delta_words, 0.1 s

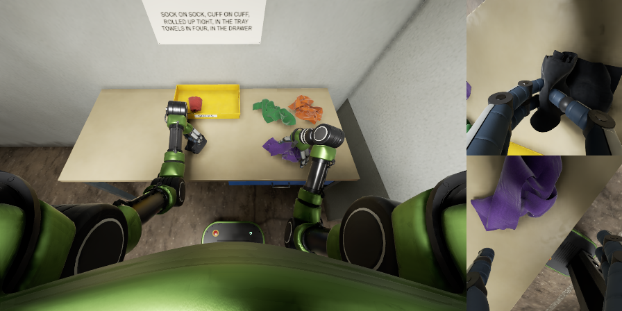R 275 701 369, 0 100 0, 61 0 -79, 126, tips 0 -75 145, 12 74 147, -12 74 146. L -192 782 482, 45 88 -14, -84 47 28, 4, tips 0 14 145, 12 -7 149, -12 -8 148. Base. Head 0 63. Camera 1674, 0 89 45, 100 0 0

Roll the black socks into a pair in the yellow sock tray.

R right 0 tipaway 0t500500500i500500500m500500500 L left 16 down 3 away 5 tipnear 3 ccw 2 tipright 10 close 4t500476488i500525487m500521489 B500500500 E500500
